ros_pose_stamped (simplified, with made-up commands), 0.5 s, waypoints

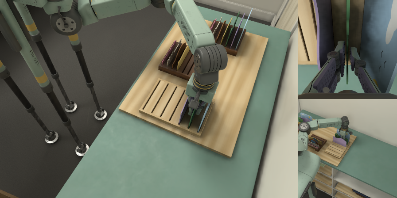R 771 -148 89, 0 0 -100, 99 -12 0, 9. Base. Camera 763 -621 794, -19 54 -82, 95 33 0
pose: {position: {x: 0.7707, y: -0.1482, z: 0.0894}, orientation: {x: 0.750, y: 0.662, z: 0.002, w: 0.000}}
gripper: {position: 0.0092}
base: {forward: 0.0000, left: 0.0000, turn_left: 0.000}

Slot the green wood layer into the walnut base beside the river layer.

pose: {position: {x: 0.7706, y: -0.1482, z: 0.0895}, orientation: {x: 0.750, y: 0.662, z: 0.002, w: 0.001}}
gripper: {position: 0.0000}
